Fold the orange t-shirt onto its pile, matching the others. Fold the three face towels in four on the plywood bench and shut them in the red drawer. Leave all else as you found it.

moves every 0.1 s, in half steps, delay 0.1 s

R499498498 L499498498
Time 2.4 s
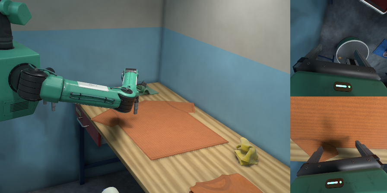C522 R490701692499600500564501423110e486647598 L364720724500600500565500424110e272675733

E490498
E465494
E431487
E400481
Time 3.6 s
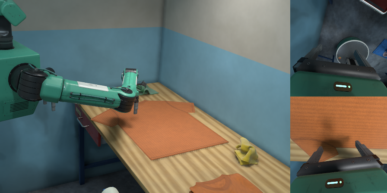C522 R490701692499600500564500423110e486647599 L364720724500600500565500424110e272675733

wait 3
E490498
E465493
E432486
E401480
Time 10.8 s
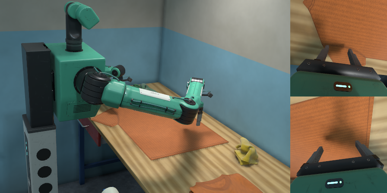C522 R580701669499600501544501410110e555647578 L470710729500600500546500411065e385672761

R482502513513512505500e500502491
R477502518516518508500e501500489
R471502521520522513500e501504485
R465500525524526515500e499510479
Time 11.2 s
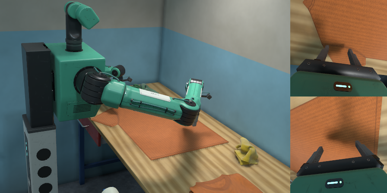C522 R576702673495599511534513407110e555647576 L470710729500600500546500411065e384672761

R458498525527530518500e499510475
R453492530528536524500e500506473
R448486532527540530500e499510472
R443482532529542535500e498512470
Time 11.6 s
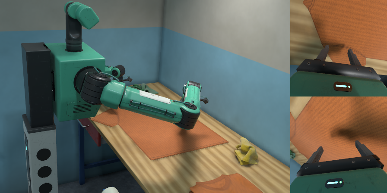C522 R567701679485593533507534406110e555649570 L470710729500600500546500411065e384672761

R437474531530546542500e496514464
R435462530530550551500e496512460
R436446532531554561500e495510457
R442430533534556569500e494512459
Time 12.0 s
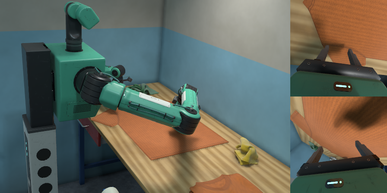C522 R554695687473576559461547421110e555651562 L470710729500600500546500411065e385672761

R458412534537554577500e493512461
R480392535538554583500e492512467
R509376531541554586500e492512471
R533372524540556588500e491514473
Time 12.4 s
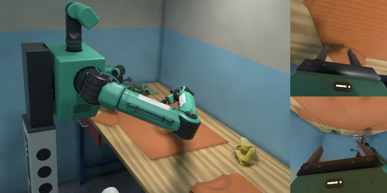C522 R547675694469539587413525458110e554652554 L470710729500600500546500411065e385672761

R557376511539556590500e491516478
R577388495539556594500e491514478
R595406477536556600500
R608426465535556603500
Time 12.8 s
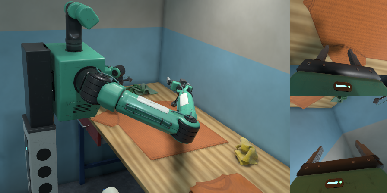C522 R560650696496499600407465496110e553653548 L470710729500600500546500411065e385672761

R610448460534554610500
R602472463532548613500
R590496470531542615500
R576512474530538612500e503500515
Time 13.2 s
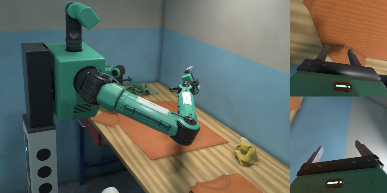C522 R583641688539492592464407507110e552653544 L470710729500600500546500411065e385672761

R561528473527538609500e506492514
R543538473523538604500e507490517
R528550472522538601500e506490514
R513558466518540597500e505490512
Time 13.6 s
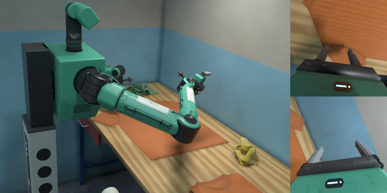C522 R595649683560517578543410487110e553653547 L470710729500600500546500411065e385673761

R503560454512544594500e505486507
R492560442508548590500e504486500
R484558426503552582500e503486490
R477552418497550571500e501488489
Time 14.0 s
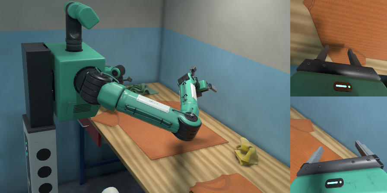C522 R595662673559553561581458459110e554650548 L470710729500600500546500411065e385672761

R471542417493548562500e500488487
R465534419490546555500e500490487
R463528423489542548500e500488487
R462520429488538541500e499492488
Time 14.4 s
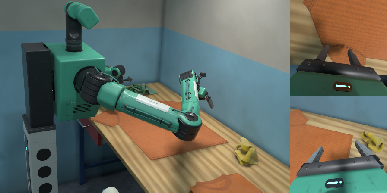C522 R589671656546580538573491432110e553648544 L470710729500600500546500411065e385672761

R464512434487534534500
R465508441487528529500
R467506450487524525500
R474502459488520519500
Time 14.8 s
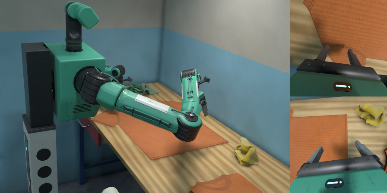C522 R581674642531593521556500417110e553646541 L470710729500600500546500411065e385672761

R478498468491516513500
R483498476495510511500
R489498483496506507500
hold
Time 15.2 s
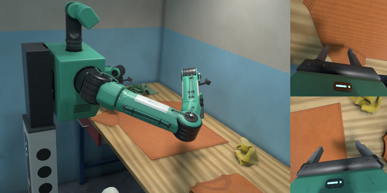C522 R577675636524596513547500412110e553646540 L470710729500600500546500411065e385672761

hold
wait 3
R497498496
hold
hold
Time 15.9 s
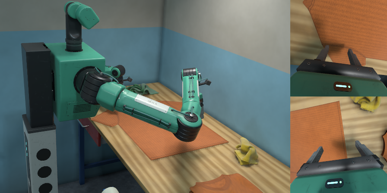C522 R577675636523597512547500412110e553646539 L470710729500600500546500411065e385672761

R498498499500500500491 L504496500501500498486
R505500503 L530480507504500493500e529496508
R512500506500500500491 L561464513505500489500e554490514
R519502507 L577454517507500486500e565496509
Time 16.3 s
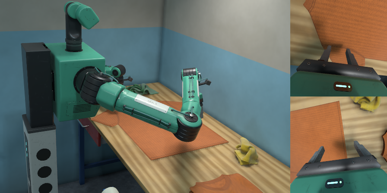C522 R577675636523597512547500412101e553646540 L473709730502600501546500411051e387672762

R517502506500500500491 L577454517508500484500
R514502507 L575454516508500484500e563494508
R514500507500500500491 L577454517508500484500e563480512
R516502508 L577452517508500484500e563484508
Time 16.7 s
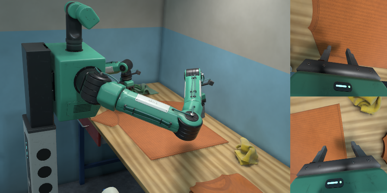C522 R581675638523597512547500412083e553646542 L489699734512599506546500411051e400671764

R516502508500500500490 L577454517508500484500
R516502508 L577454517508500484500
R516500508500502500491e504492513 L575454516508500484500
R517500506 L575454516508500484500
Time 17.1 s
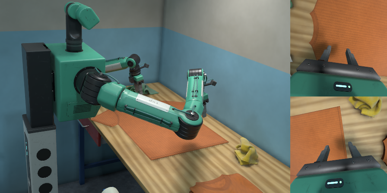C522 R585676640522597512547500412064e554646545 L507690738523596512546500411051e413669764

R517500506501500498491 L576454519508500484500
R514502507 L577454517508500484500
R514502507500500500500 L569456515507500486500
L543472509505500491500
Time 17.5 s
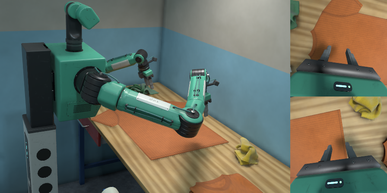C522 R589677642523597512546500411046e555645547 L523680742534592518546500411051e425667763

L514488503
L498496499501500498500
hold
R498498499
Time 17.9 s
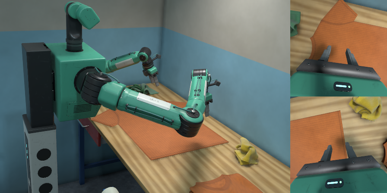C522 R590677642523597512546500411046e555645547 L529677743537591519546500411051e429666762

hold
hold
R498498499 L497498496
hold
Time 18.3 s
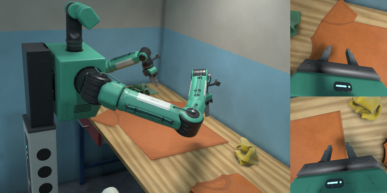C522 R590677642523597512546500411046e555645548 L529677743537591519546500411051e429666762

hold
hold
B504500500
B513500501
B522500501
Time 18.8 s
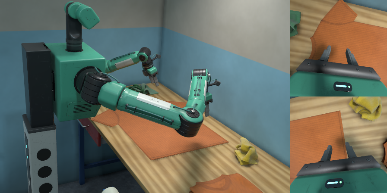C522 R590677642523597512546500411046e555645548 L529677743538591520546500411051e430666762

B525500501
B519500501
hold
hold
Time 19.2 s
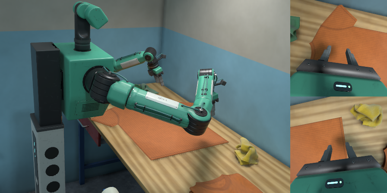C522 R600678648522597511546500411046e564645553 L538678748537591519547500411051e437666767

hold
hold
L505506503
hold
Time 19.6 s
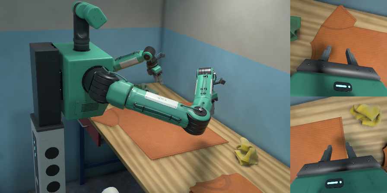C522 R598676647523597512546500411046e563645552 L536676747538590520547500412051e437666767

hold
hold
hold
hold
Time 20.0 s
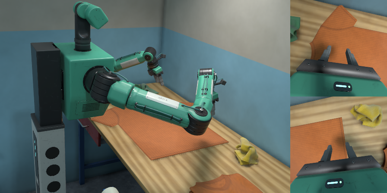C522 R599677647523597512546500411046e564645552 L537677748537591520547500412051e437666767

R500502500 L500502500
R498512499e500514504 L498512499e503514499
R496528498e500532504 L498528499e503530499
R498542499e500544504 L498542499e503542499
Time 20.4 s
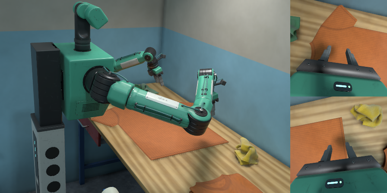C522 R599678648523597512546500411046e564646552 L537678748537591520547500412051e437667767

R500550500e500548504 L498550499e501548498
R498550499e501548503 L498550499e501548498
R496544498e501546503 L499544497e504546497
R498540499e500544504 L498540499e504544497
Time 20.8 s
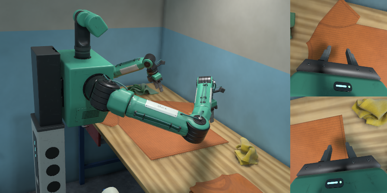C522 R599689648522597512546500411046e563656552 L537689748537591520547500412051e437677767

R499538497e500542504 L498538499e504542497
R498536499e500540504 L498534499e503540499
R498536499e501540503 L498534499e504538500
R498530499e502538505 L498530499e506538501
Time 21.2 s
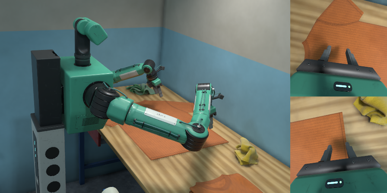C522 R599698647523597512546500411046e563665552 L537698748537591520547500412051e437686766

R498516499e502526505 L498518499e507528499
hold
hold
hold
